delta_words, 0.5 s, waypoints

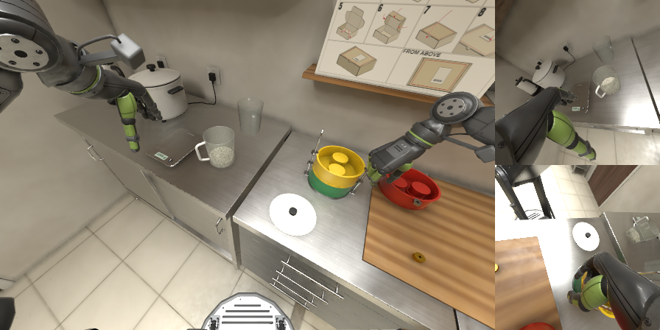R 397 397 313, 27 96 4, -95 28 -13, 15, tips 15 26 124, 15 68 126, 7 44 74, -10 40 66, -21 39 59. L -225 223 323, 0 100 0, 0 0 -100, 96, tips 15 12 123, 21 -106 124, 4 -106 125, -13 -107 122, -28 -104 102. Base. Head 0 46. Camera 540, 0 72 69, 100 0 0

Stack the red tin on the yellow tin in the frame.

R right 121 down 53 away 17 tipnear 1 ccw 27 close 1t500500500i500500500m500500500r500500500l500500500 L right 0 tipaway 0 B500500500
